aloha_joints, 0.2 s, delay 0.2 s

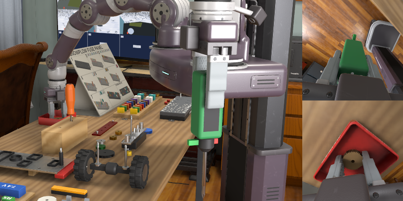R joints 49 74 22 46 0 38 -154, 393 -569 17, 0 0 -100, 97 26 0, 39. L joints 63 0 26 114 0 40 -63, 197 459 315, 0 0 -100, 0 -100 0, 46. Torso joints 832. Base. Camera 463 1095 461, -25 -94 -22, -97 25 2
[1.104, -0.003, 0.457, 1.981, -0.002, 0.706, -1.099, 0.49, 0.853, 1.285, 0.379, 0.804, 0.003, 0.670, -2.687, 0.41, 0.832, 0.000, 0.000, 0.000]

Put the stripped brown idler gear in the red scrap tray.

[1.104, -0.005, 0.456, 1.981, -0.002, 0.709, -1.099, 0.38, 0.854, 1.283, 0.378, 0.804, 0.003, 0.673, -2.687, 0.56, 0.832, 0.000, 0.000, 0.000]
